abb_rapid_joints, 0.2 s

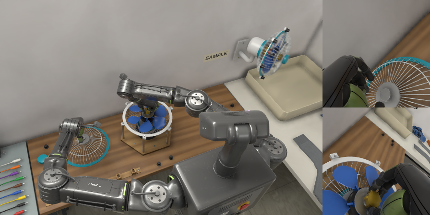R joints 97 -23 -105 32 86 -116 141, 525 47 179, 0 -1 -100, -3 -100 1, 20, tips 13 29 124, 24 65 126, 5 62 124, -10 43 56, -22 41 51. L joints 96 63 -112 88 82 -38 18, 567 363 92, 0 0 -100, -98 22 0, 25, tips 16 -19 107, 16 -75 108, 6 -43 74, -10 -40 66, -21 -39 59. Torso joints 402. Base. Camera -281 403 1222, 58 -31 -76, -41 -91 6
T_ROB_R: MoveAbsJ [96.9,-23.2,-105.2,32.5,85.9,-116.0,141.2], vmax, fine, tool0;
T_ROB_R: g_MoveTo 19.7;
T_ROB_R: Set_thumb [13.3,28.8,124.1];
T_ROB_R: Set_index [24.1,65.0,126.1];
T_ROB_R: Set_middle [4.9,62.1,124.4];
T_ROB_R: Set_ring [-10.0,43.3,55.8];
T_ROB_R: Set_little [-21.7,41.4,50.7];
T_ROB_L: MoveAbsJ [96.0,63.0,-111.6,88.0,82.0,-38.1,18.2], vmax, fine, tool0;
T_ROB_L: g_MoveTo 25.3;
T_ROB_L: Set_thumb [16.3,-18.9,106.6];
T_ROB_L: Set_index [16.5,-75.0,107.7];
T_ROB_L: Set_middle [6.2,-43.4,74.4];
T_ROB_L: Set_ring [-10.0,-40.1,65.8];
T_ROB_L: Set_little [-21.4,-39.1,59.4];
Set_torso [402.3];
Set_base [0.0,0.0,0.0];

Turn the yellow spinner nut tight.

T_ROB_R: MoveAbsJ [97.0,-23.2,-105.0,32.0,85.9,-116.0,140.7], vmax, fine, tool0;
T_ROB_R: g_MoveTo 24.8;
T_ROB_R: Set_thumb [13.3,25.3,124.0];
T_ROB_R: Set_index [23.6,68.9,126.0];
T_ROB_R: Set_middle [4.9,66.1,124.4];
T_ROB_R: Set_ring [-10.3,42.8,56.0];
T_ROB_R: Set_little [-21.2,41.1,51.3];
T_ROB_L: g_MoveTo 25.6;
T_ROB_L: Set_thumb [15.9,-18.4,106.6];
T_ROB_L: Set_index [16.5,-75.2,107.7];
T_ROB_L: Set_middle [6.0,-43.5,74.6];
T_ROB_L: Set_ring [-10.1,-40.4,66.5];
T_ROB_L: Set_little [-21.1,-39.1,60.1];
Set_base [0.0,-0.1,0.0];
